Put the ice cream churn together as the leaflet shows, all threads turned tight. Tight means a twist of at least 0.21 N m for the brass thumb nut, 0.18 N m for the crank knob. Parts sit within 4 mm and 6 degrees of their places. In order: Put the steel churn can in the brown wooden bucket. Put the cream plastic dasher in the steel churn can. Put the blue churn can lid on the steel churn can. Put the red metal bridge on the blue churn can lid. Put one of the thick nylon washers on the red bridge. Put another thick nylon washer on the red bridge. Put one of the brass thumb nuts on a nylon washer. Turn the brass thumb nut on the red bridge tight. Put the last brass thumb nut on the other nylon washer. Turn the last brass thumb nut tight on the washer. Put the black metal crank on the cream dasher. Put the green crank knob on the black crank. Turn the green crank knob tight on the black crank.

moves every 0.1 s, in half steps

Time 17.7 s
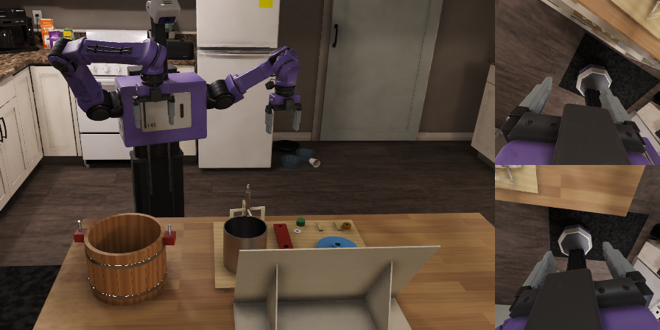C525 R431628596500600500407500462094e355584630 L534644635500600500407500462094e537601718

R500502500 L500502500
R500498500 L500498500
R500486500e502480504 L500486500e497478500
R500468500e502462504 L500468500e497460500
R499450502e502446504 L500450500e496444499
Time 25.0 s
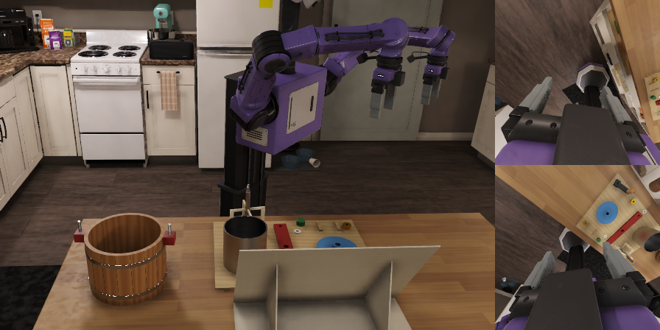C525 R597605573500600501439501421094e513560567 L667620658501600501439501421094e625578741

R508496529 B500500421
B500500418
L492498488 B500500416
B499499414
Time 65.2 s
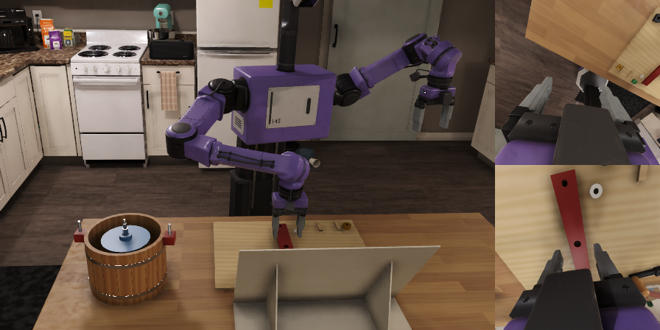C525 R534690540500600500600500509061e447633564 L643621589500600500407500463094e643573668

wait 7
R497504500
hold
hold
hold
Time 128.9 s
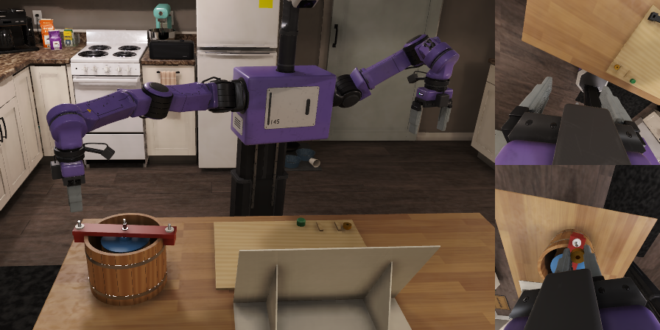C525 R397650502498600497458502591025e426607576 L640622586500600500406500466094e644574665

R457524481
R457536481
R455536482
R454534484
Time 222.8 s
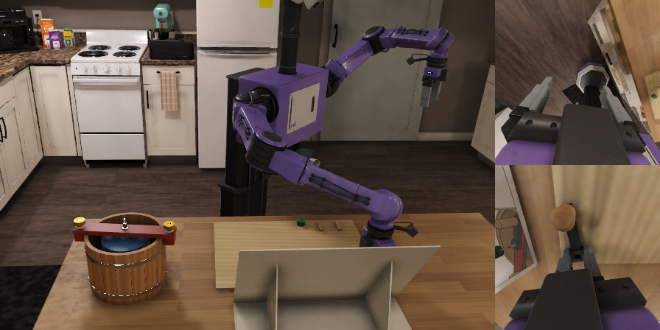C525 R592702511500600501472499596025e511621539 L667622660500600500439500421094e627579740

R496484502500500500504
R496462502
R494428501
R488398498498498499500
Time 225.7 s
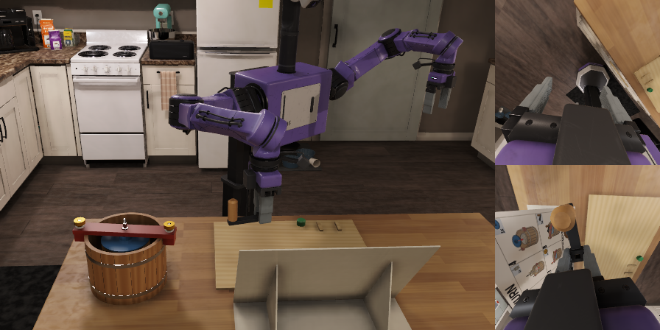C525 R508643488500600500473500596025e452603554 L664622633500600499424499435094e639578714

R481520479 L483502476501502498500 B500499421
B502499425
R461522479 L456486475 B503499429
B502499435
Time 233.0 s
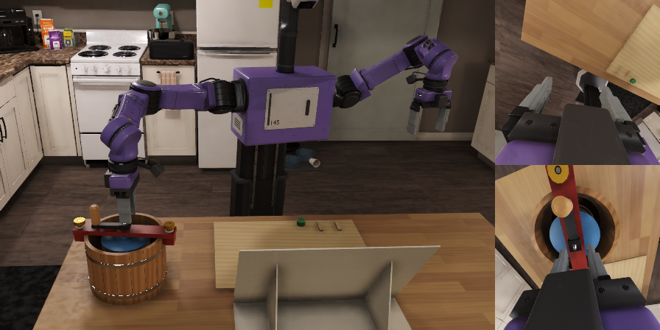C525 R431655504500600499500501600038e417607584 L640623586500600500406500466094e644574665

R601468560501470498500
R624498576501464498503
R635520581501460498500
R637534581501460498500
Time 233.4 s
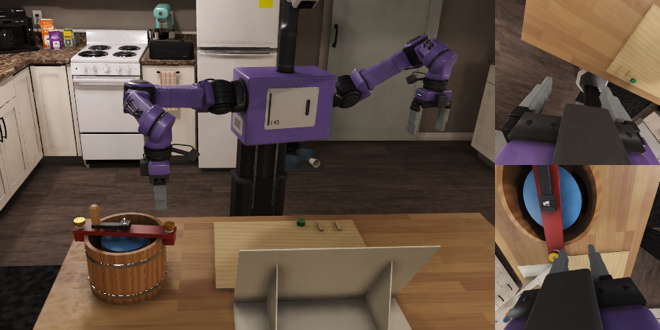C525 R451653517500600499480501598041e411609591 L640623586500600500406500466094e644574665

R636544580501460498500
R636550580501460498500
R635554581501460498500
R636554583501460498500e539478451
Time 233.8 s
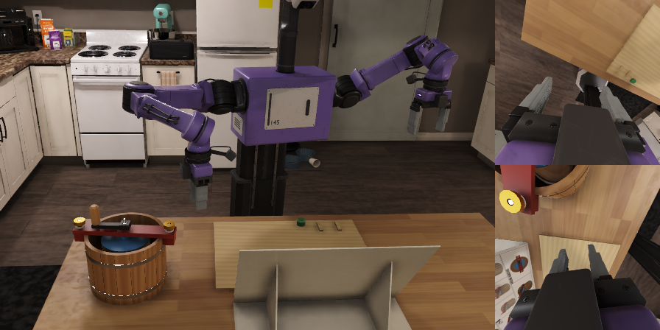C525 R474661531499600499458501591041e410610592 L640623586500600500406500466094e644574665

R636556583502460497500
R635556581502460497500
R635556581502460497500
R635554581501462498500
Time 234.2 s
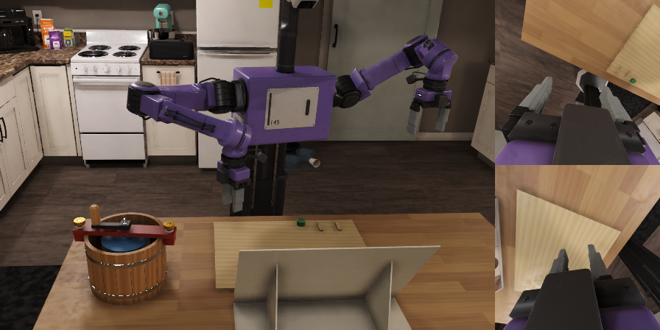C525 R497670544499600499438500579041e416609585 L640623586500600500406500466094e644574665

R635554581501462498500
R635556581501460498503
R633556583502460497500
R633556583502460497500
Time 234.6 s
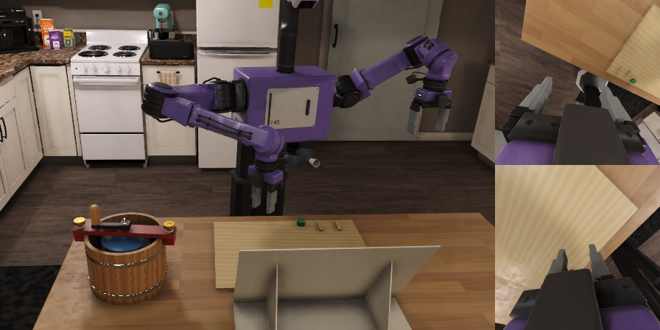C525 R520679558499600499422499563044e430606573 L640623586500600500406500466094e644574665

R633556583501460496500e687500416
R629552579500462497500e690510429
R618548573500466497500
R597540562502472497500
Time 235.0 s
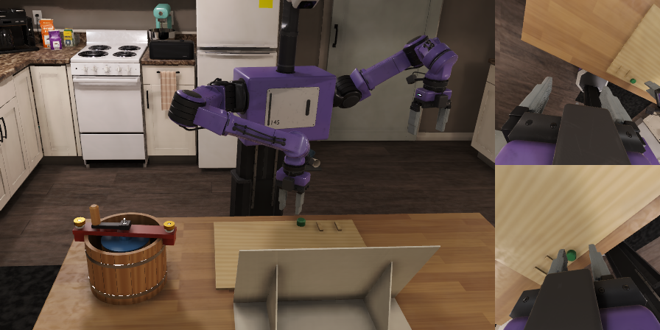C525 R541687571499600499411500545044e451607563 L640623586500600500406500466094e644574665

R571532546502478497500
R544522528501486498500
hold
hold
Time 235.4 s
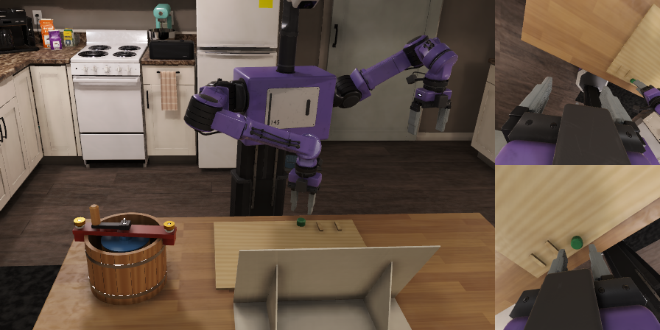C525 R549690576499600500407500538044e462609560 L640623586500600500406500466094e644574665

hold
hold
R495504496
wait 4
R492504494
hold
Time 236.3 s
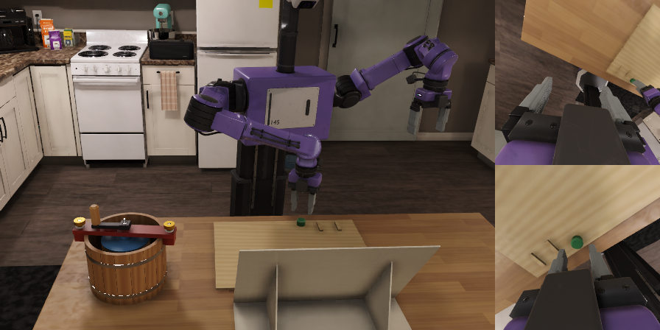C525 R549690576500600500407500537044e462609560 L640623586500600500406500466094e644574665

hold
hold
hold
R495518493
R495536491
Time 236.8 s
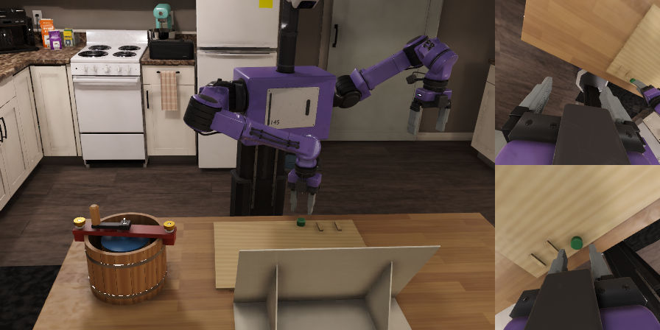C525 R549690576500600500407500538044e462610560 L640623586500600500406500466094e644574665

R495554491
R495558493
R495550493
R495536496
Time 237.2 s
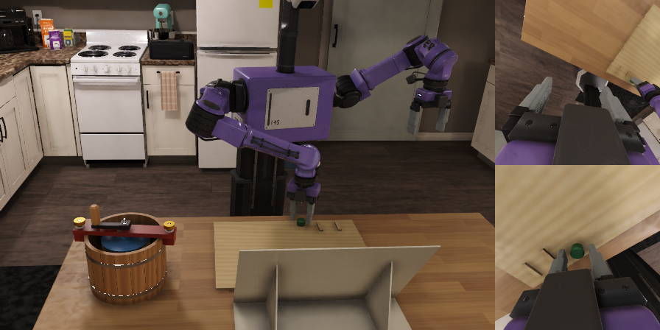C525 R549699575500600500407500538044e464614560 L640623586500600500406500466094e644574665

R495520496
hold
hold
R497504495500500500480
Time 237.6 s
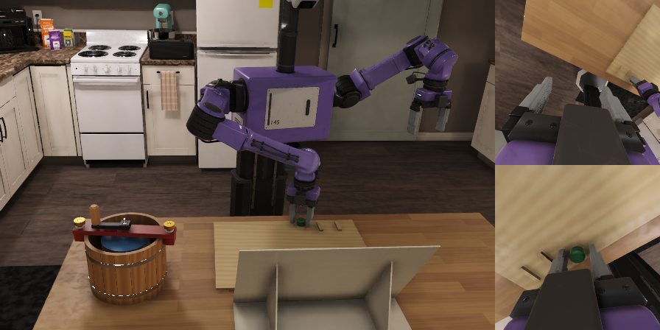C525 R549701576500600500407500538044e464615560 L640623586500600500406500466094e644574665

hold
hold
hold
R495502496498500499495
hold
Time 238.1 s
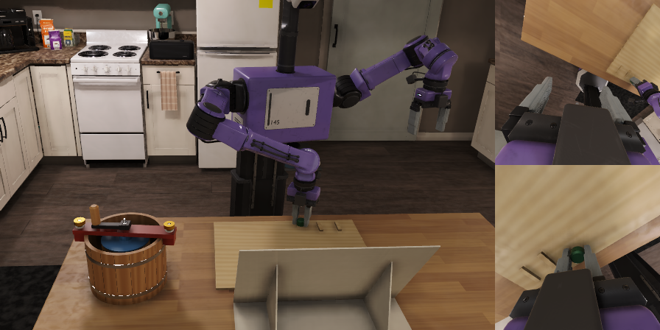C525 R549701575500600500407500538027e465615560 L640623586500600500406500466094e644574665

hold
hold
R491486495500500500504
R483468489
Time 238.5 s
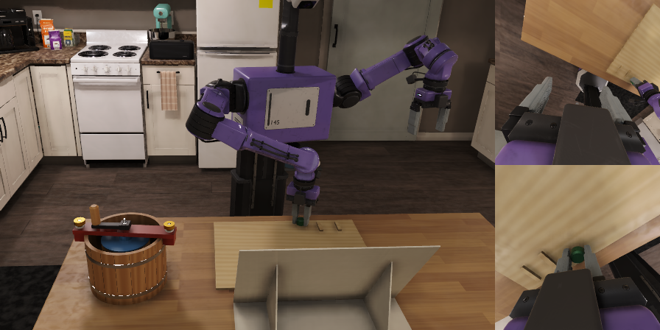C525 R548700575500600499407501538027e464615560 L640623586500600500406500466094e644574665

R457450474502504501500
R426442454502508501500
R395440437502512501500
R375442423500514500500
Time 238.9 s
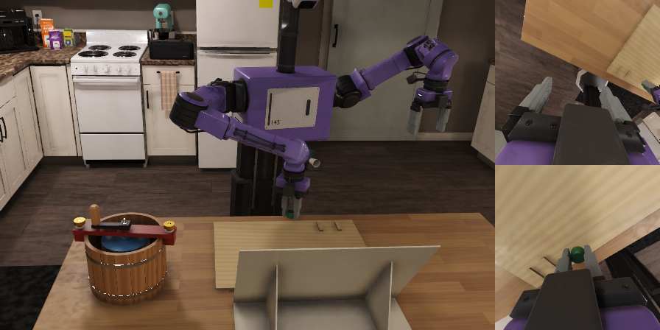C525 R537690568501600500409501542027e452609562 L640623586500600500406500466094e644574665

R364444417502514501500
R361446415502514501500e426472538
R361446415500514503500e435480540
R360446412500516503500
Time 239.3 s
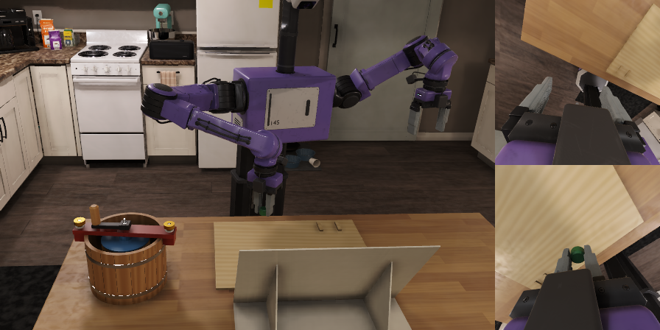C525 R514680555501600500413501549027e429607573 L640623586500600500406500466094e644575665

R360444412500516503500
R360444412500516503500
R361444415500516503500
R361444415500516503500
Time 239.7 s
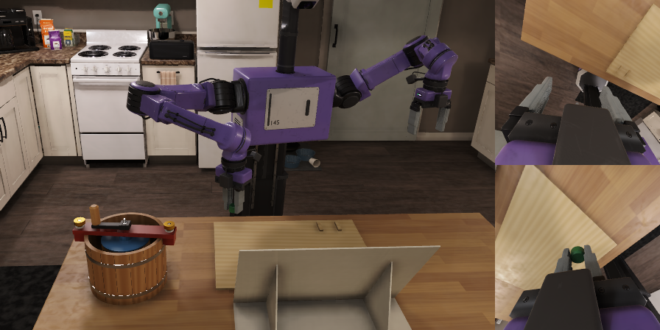C525 R492670541501600500418501557027e416608585 L640623586500600500406500466094e644575665

R361442415502516501500 L498498496
R362442413502516501500
R363442412500514503500
R363444412500514503500
